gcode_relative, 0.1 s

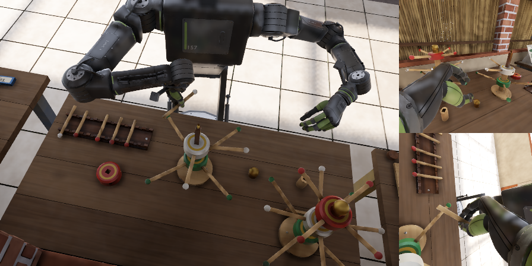R 250 -83 225, 8 32 -95, -76 -59 -26, 7, tips 15 36 124, 24 57 126, 6 58 125, -10 43 56, -22 41 51. L 335 339 262, 11 -73 -68, -90 22 -38, 30, tips 15 -24 125, 24 -69 126, 6 -69 125, -10 -40 66, -21 -39 60. Base. Camera 893 -44 1073, -52 3 -85, -2 100 5

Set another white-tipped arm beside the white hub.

T1 G91 G1 X-0.7 Y15.5 Z1.5 A0.6 B-0.4 C6.5 S0.0
T2 G91 G1 X0.0 Y0.0 Z0.0 A0.0 B0.0 C0.0 S30.2
